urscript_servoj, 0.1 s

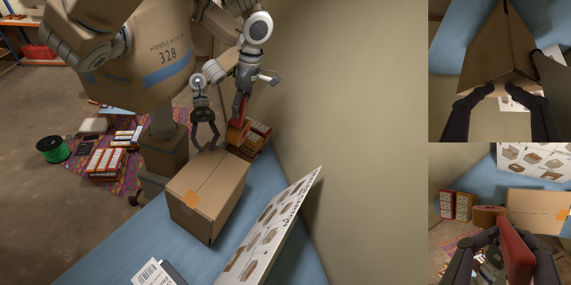R joints 136 0 -128 106 -40 34 -61, 350 -84 395, 1 3 -100, -22 -97 -3, 15, tips 0 -6 145, 0 26 146. L joints 68 -2 -114 112 -21 -60 14, 257 -127 233, 38 -64 -66, 86 51 0, 17, tips 0 17 146, 0 -17 146. Torso joints 722. Base. Camera 403 -594 741, -18 69 -70, 95 31 7
servoj([2.3735, 0.0074, -2.2414, 1.8497, -0.7007, 0.5951, -1.0696]) # right
rq_move(224) # right
set_thumb([0.000, -0.006, 0.145]) # right
set_index([0.000, 0.026, 0.146]) # right
servoj([1.1892, -0.0367, -1.9880, 1.9512, -0.3649, -1.0435, 0.2378]) # left
rq_move(220) # left
set_thumb([0.000, 0.017, 0.146]) # left
set_index([0.000, -0.017, 0.146]) # left
set_torso([0.722])
set_base([0.000, 0.000, 0.0000])

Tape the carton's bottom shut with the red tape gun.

servoj([2.3725, 0.0144, -2.2358, 1.8573, -0.7312, 0.6043, -1.0836]) # right
rq_move(254) # right
set_thumb([0.000, 0.021, 0.128]) # right
set_index([0.000, -0.010, 0.130]) # right
servoj([1.1853, -0.0388, -1.9954, 1.9385, -0.3604, -1.0319, 0.2353]) # left
rq_move(219) # left
set_index([0.000, -0.017, 0.147]) # left
set_base([0.000, 0.000, 0.0002])
